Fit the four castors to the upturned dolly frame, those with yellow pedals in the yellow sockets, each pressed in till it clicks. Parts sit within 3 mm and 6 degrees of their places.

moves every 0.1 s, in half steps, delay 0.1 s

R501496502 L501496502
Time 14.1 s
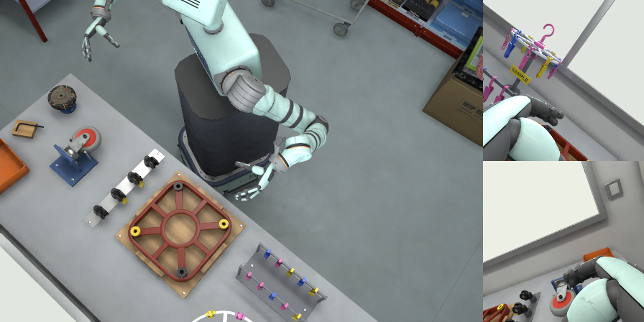C567 R398798476548536420414501449080t513490603i518589604m503590605e401824585 L510798362402519506504488599081t513510603i518411604m503411605e582839428

R504490502e503482508 L504490502e517472515
R505474504498500501500e507450519 L505476504e540426534
R506456506e511424524 L508460505499500503500e550394537
R505448504e509418518 L507450503e546384528
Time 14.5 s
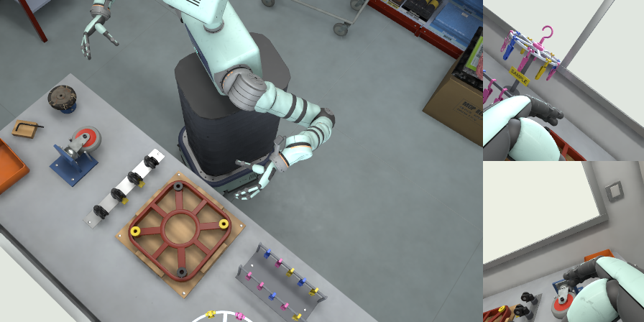C567 R398796476548535420414501449080t513490603i518589604m503590605e401819586 L510795362402519506504488599081t513510603i518411604m503411605e586831432

R503454501e510428512 L503454501e536400515
R500460500e511436510 L500458500e527412509
R497464499e510442508 L497462499e523420507
R497470499e510448508 L497470499e520426506
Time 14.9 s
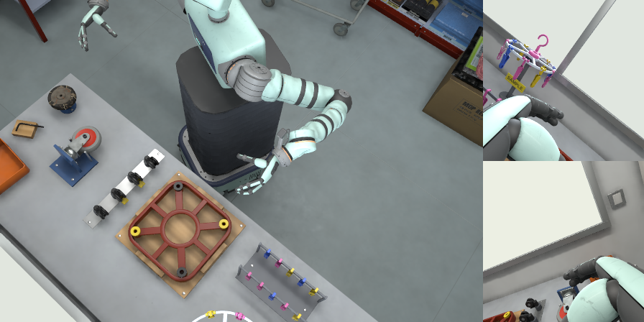C567 R399784476548535420414501449080t513490603i518589604m503590605e403803590 L511784362402518506504488599081t513510603i518411604m503411605e595808436

R497484499e510456508 L497482499501500497500e515440505
R498496501502500499500e506476506 Le511466502
hold
hold
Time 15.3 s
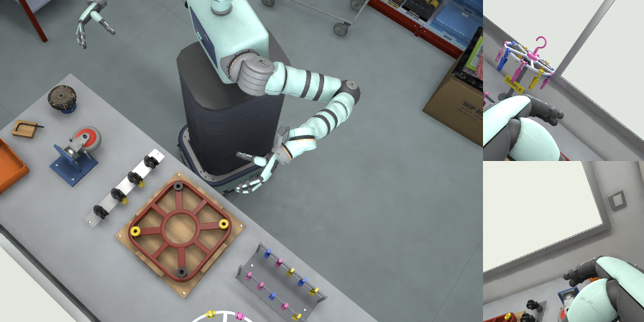C567 R398782476548535420414502449080t513490603i518589604m503590605e405794591 L510781362402519507504488599081t513510603i518411604m503411605e598796437

hold
hold
B500502503
B499509512
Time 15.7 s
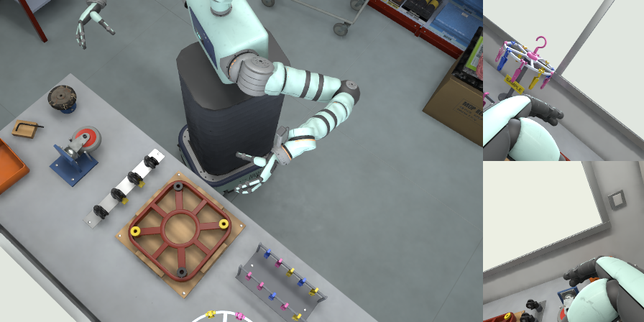C567 R398782476548536420414502449080t513490603i518589604m503590605e405794591 L510782362402519506504488599081t513510603i518411604m503411605e598796437

B497517525
B496525537
R510494489 B495533547
B493540556
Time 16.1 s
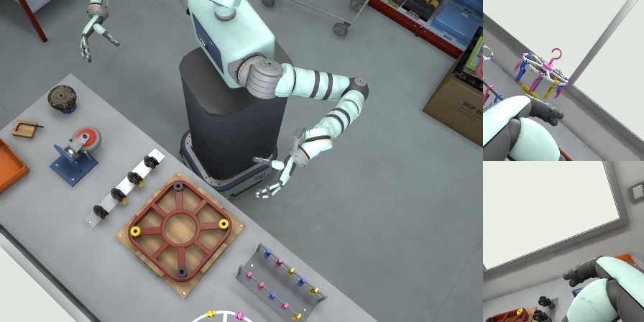C567 R403782464554535424418502443080t513490603i518589604m503590605e403794578 L523781358402519499497488599081t513510603i518411604m503411605e606796438

B492545564
B491548570
B490550573
B490552575
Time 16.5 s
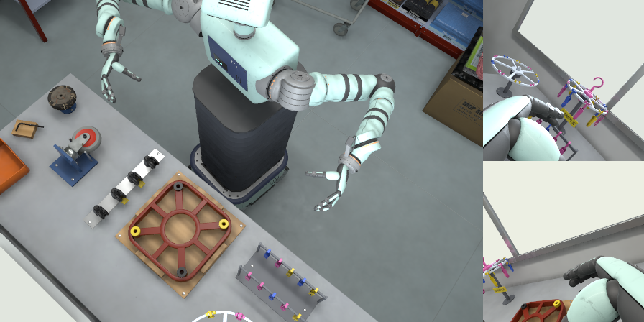C567 R428782425569536437432502426080t513490603i518589604m503590605e402794543 L568781348404519478476488596081t513510603i518411604m503411605e628796443

B490552575
B491550572
B492546568
B492542561
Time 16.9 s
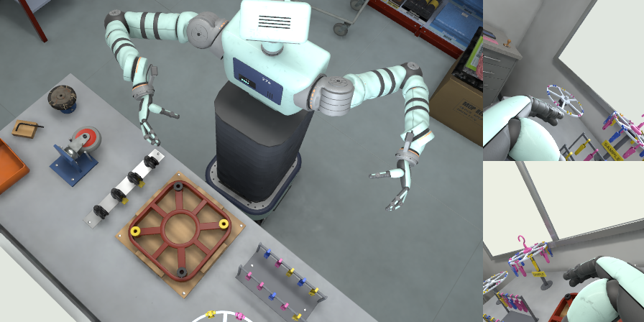C567 R462782392582536455451502413080t513490603i518589604m503590605e409794501 L615782349412519457455488588081t513510603i518411604m503411605e652796456

B493536552
B495530543
B497522532
B498514520
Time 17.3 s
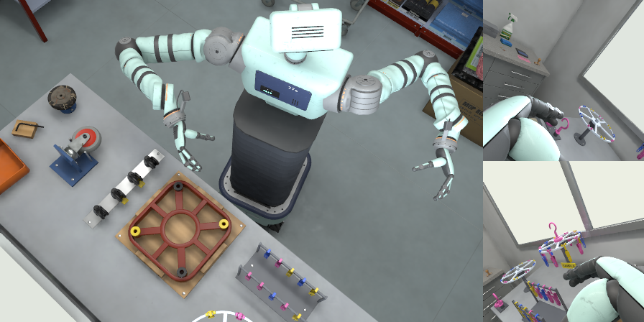C567 R486782377587536466463502407080t513490603i518589604m503590605e420794472 L644782355418519445443488581081t513510603i518411604m503411605e667796468

hold
hold
hold
hold
